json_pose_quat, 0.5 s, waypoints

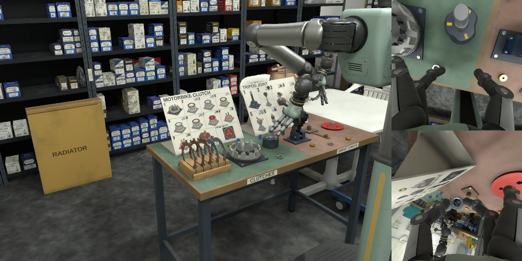R 614 -286 163, -10 61 -78, -61 -66 -44, 25, tips 0 -22 145, 23 91 138, 0 20 147, -23 96 135. L 353 147 111, 21 11 -97, 12 -99 -9, 57, tips 0 45 145, 23 -100 132, 0 -31 146, -23 -103 129. Base. Camera -724 1240 678, 82 -45 -35, -49 -87 -3
{"right": {"position": [0.614, -0.286, 0.163], "rotation": [0.292, -0.898, 0.292, 0.151], "gripper": 0.025, "thumb": [0.000, -0.022, 0.145], "index": [0.023, 0.091, 0.138], "middle": [0.000, 0.020, 0.147], "ring": [-0.023, 0.096, 0.135]}, "left": {"position": [0.353, 0.147, 0.111], "rotation": [0.049, -0.991, -0.057, -0.110], "gripper": 0.057, "thumb": [0.000, 0.045, 0.145], "index": [0.023, -0.100, 0.132], "middle": [0.000, -0.031, 0.146], "ring": [-0.023, -0.103, 0.129]}, "base": [0.000, 0.000, 0.000]}

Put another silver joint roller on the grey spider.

{"right": {"position": [0.547, -0.184, 0.178], "rotation": [0.240, -0.785, 0.427, 0.379], "gripper": 0.010, "thumb": [0.000, -0.017, 0.144], "middle": [0.000, 0.013, 0.145]}, "left": {"position": [0.318, 0.215, 0.066], "rotation": [0.034, -0.953, -0.254, -0.160], "gripper": 0.044, "thumb": [0.000, 0.034, 0.144], "index": [0.023, -0.101, 0.131], "middle": [0.000, -0.023, 0.145], "ring": [-0.023, -0.100, 0.132]}}
